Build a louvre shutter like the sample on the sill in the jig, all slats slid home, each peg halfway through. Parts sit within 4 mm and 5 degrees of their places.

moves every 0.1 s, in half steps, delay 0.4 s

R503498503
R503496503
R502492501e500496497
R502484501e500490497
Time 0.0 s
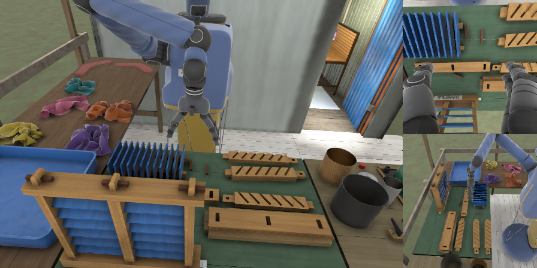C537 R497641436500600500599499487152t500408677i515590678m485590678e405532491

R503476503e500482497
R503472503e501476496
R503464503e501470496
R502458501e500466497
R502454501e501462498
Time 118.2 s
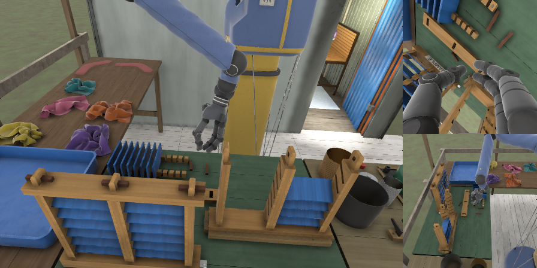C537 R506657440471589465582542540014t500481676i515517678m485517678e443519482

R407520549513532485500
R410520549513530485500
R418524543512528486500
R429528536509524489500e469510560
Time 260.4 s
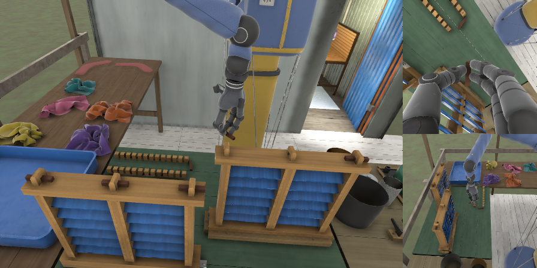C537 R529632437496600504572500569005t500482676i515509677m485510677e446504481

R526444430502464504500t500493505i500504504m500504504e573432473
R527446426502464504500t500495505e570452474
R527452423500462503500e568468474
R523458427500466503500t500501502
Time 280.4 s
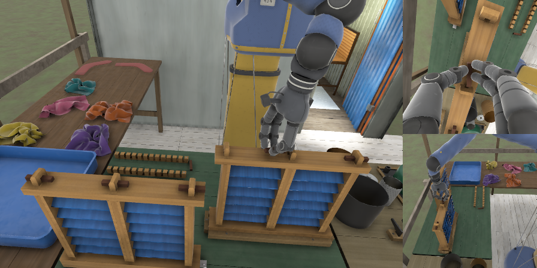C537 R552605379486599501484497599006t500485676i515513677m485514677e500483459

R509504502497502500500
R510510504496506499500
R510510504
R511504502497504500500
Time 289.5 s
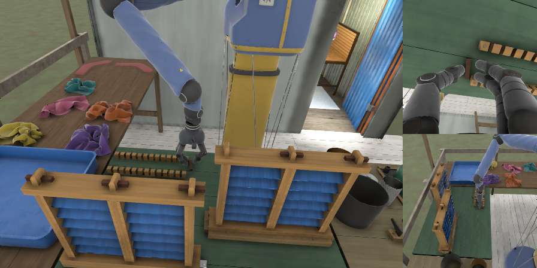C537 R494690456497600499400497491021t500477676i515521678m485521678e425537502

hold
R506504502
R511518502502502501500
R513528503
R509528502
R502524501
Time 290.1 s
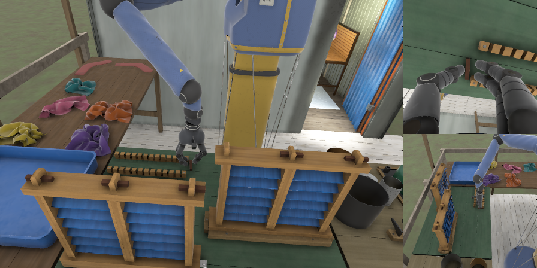C537 R494690455497600499400497491021t500477676i515521678m485521678e425537502

R500520503
R503512503
hold
Rt500503501i500495500m500496500
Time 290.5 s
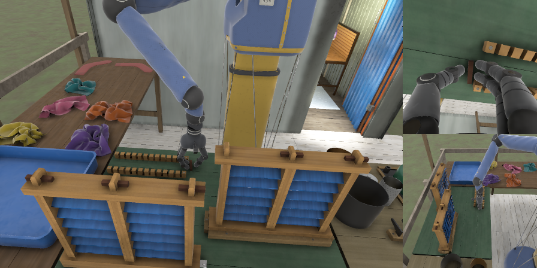C537 R495696456496600500400496492021t500477676i515521678m485521678e428541499

R499504502
Ri500495500
Rt500503501i500495500m500496501
Rt500504500i500495500m500496500
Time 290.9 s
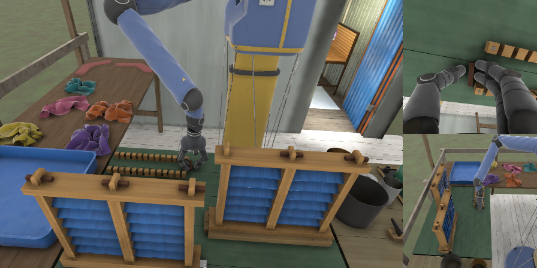C537 R496698456497600500400497492020t500479675i515521678m485521678e428543499

Rt500504500i500495500m500496500
Rt500505500i500495500m500495500
Rt500501500i500498500m500495500
Rt500504499i500497499m500498499
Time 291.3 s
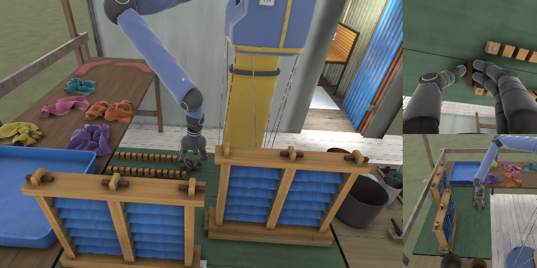C537 R496698456497600500400498491013t500481677i515515678m485517678e428543499

Rt500512495i500491496m500492496
Rt500521491i500485493m500487493
Rt500523489i500484492m500485493
R496498502i500485493m500486494
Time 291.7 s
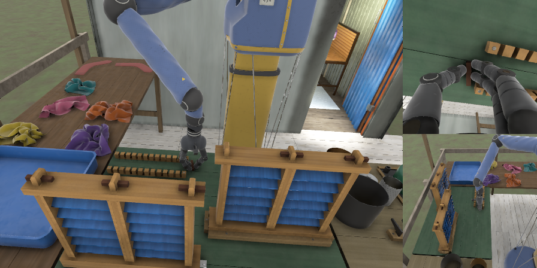C537 R496698456498600500400498491009t500481677i515512679m485513679e428542499

R496488502t500521490
R500468500
R503444500
R505422497499508502500e492458503
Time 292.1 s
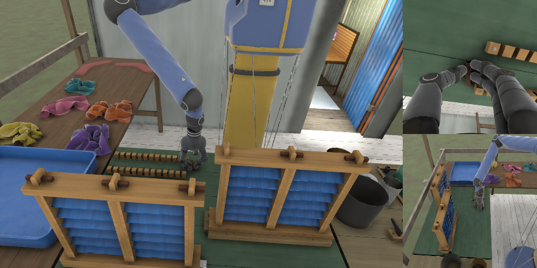C537 R496698456497600500400498492006t500482676i515510677m485512677e428543499

R506404487500516503500
R508396475500524503500
R509398465499532502500
R510402458497536503500
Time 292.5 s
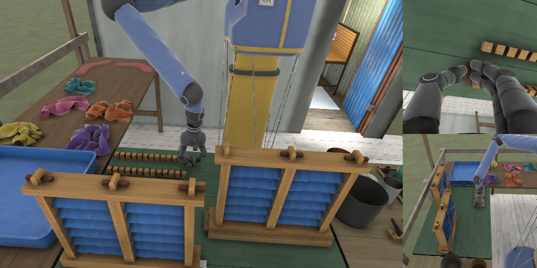C537 R495690455497600500400497493006t500483676i515510677m485512677e426539501

R510406455499538504500e513458482
R511408451499538504500
R510410448497538503500
R509414447497538503500
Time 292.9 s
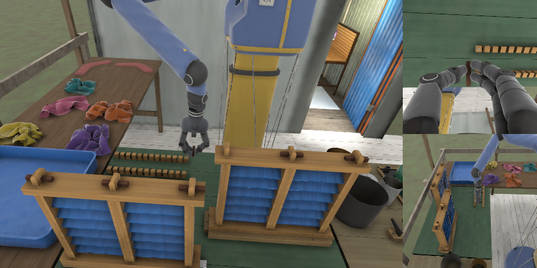C537 R497668449496600499401496513006t500483676i515510677m485512677e424528501

R510414443499538504500e524460473
R510418440499538504500e538444462
R510420437496538505500e539432465
R508420433496538505500e543428466
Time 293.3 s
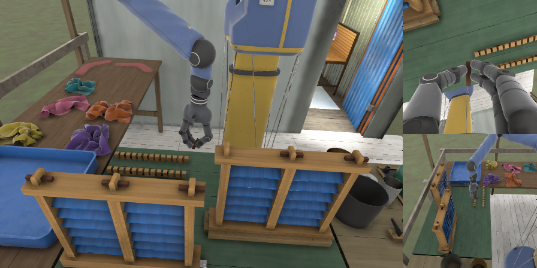C537 R498649438493600498409495540006t500483676i515510677m485512677e427519499

R509422431497536503500e551430462
R509428428497536503500e550446464
R507428427496538505500e557444462
R507434424496538505500e560450462
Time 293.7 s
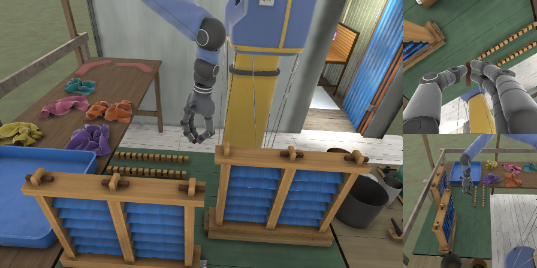C537 R500632425491600498424494565006t500483676i515510677m485512677e433507492

R508434420496538505500e564460460
R508436417496538505500e569460459
R507438416496536505500e573466458
R510450421496532505500e569484459
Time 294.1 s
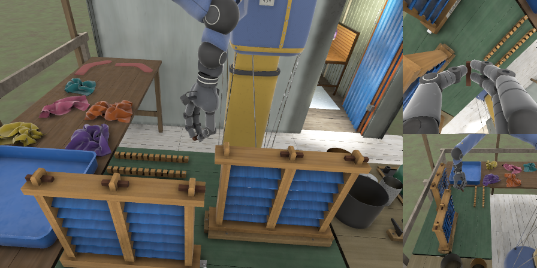C537 R501617408488599500446494584006t500483676i515510677m485512677e444493485

R512470434496528502500e561504460
R515494452496520502500
R518516476497512503500
R517522493
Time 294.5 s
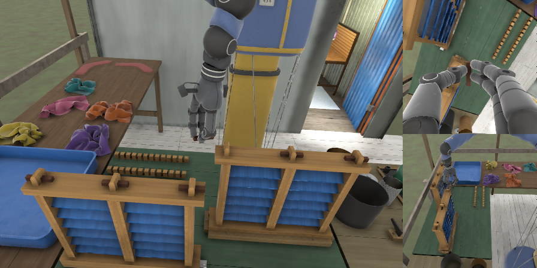C537 R503604390486599501471495596006t500483676i515510677m485512677e459483477

R510510501
hold
hold
hold
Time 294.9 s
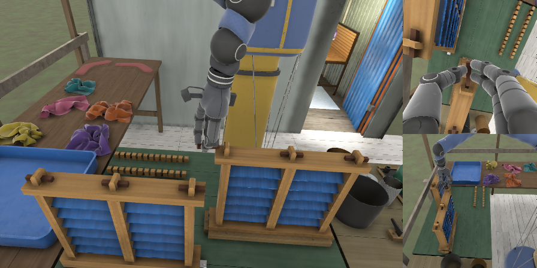C537 R506605381485599502484495599006t500483676i515510677m485512677e469484470

hold
R506504505498504499500
R511508509497506497500
R511508509496506499500
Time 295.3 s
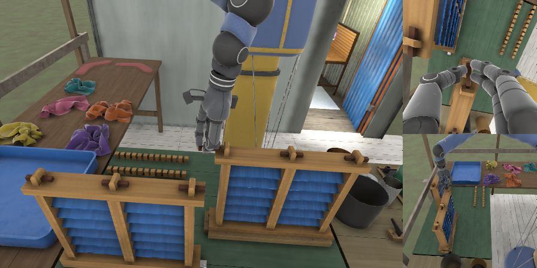C537 R506606381485599502484496599006t500483676i515510677m485512677e470485470

R512504508496504499500
R513502506498502499500
R512500505
R510498501
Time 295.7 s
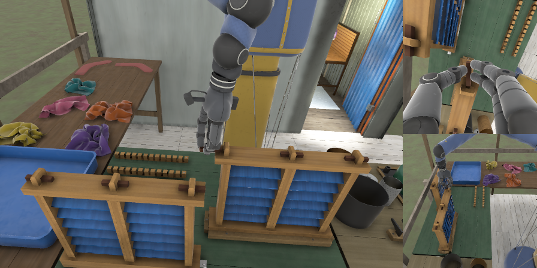C537 R507607381486599501487498599006t500483676i515510677m485512677e469486470

R507498498500502500500
R504498501500506500500
R505498504500508500500
R505498507500512497500
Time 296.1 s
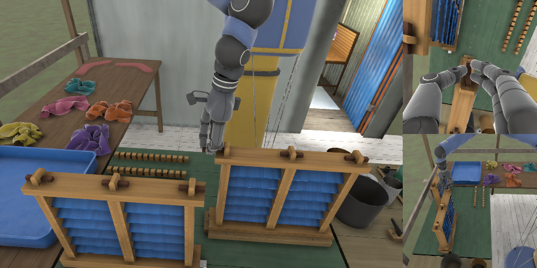C537 R509608382487599500488499599006t500483676i515510677m485512677e468487470

R506498508500518497500
R506498508501520496500
R509500508501518493500
R512500508499514492500
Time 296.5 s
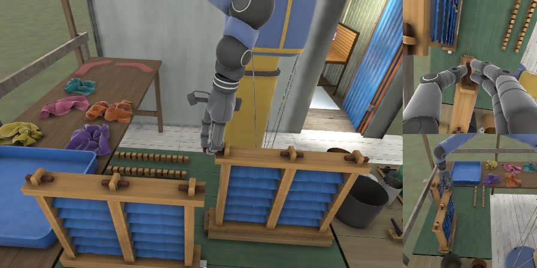C537 R510608382487599500493499600006t500483675i515510677m485512677e468488470

R513500506499510492500
R509498505500504494500
hold
hold
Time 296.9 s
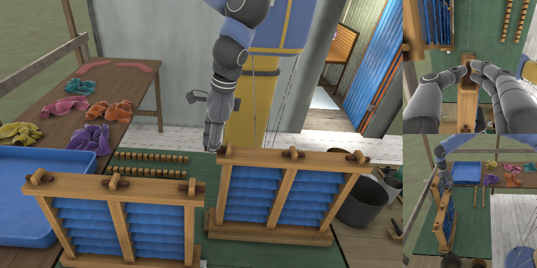C537 R511608383492600502507498600006t500483675i515510677m485512677e466490471

hold
hold
R495496503
R486496504500500503500
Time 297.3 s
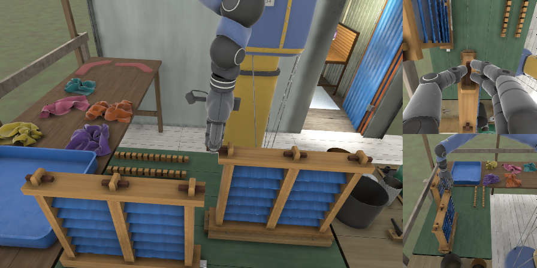C537 R512608383496600502509498600006t500483675i515510677m485512677e464491472

R482496503500498503500
R486494501500494503500
R490490499499486507500
R493486496499478510500e525482490
R495486496499474510500
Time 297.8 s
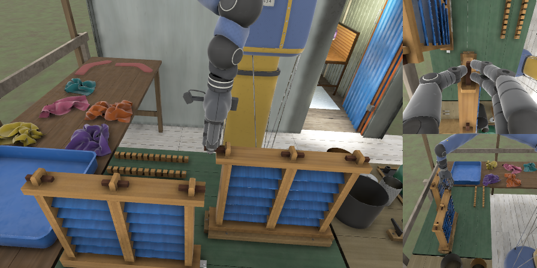C537 R510608384495600502509498600006t500483675i515510677m485512677e463491472

R497488497501478508500
R497492500500488506500
hold
hold
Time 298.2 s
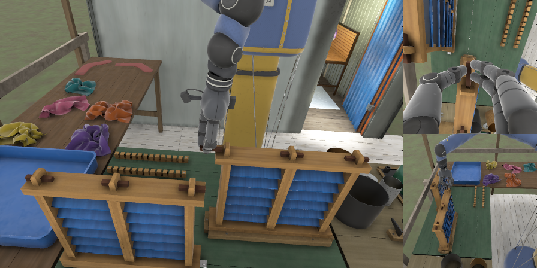C537 R507607382490599501497499600005t500483675i515510677m485512677e465488472

hold
hold
hold
R506496505
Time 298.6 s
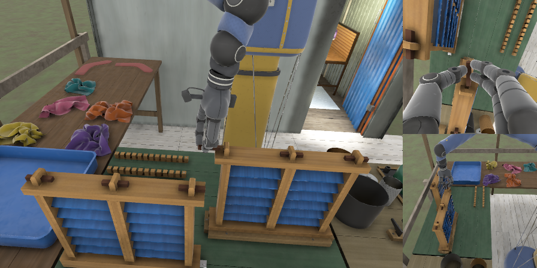C537 R506606382487599500489498599005t500483675i515510677m485512677e467486471

R506496505
hold
hold
R506502502
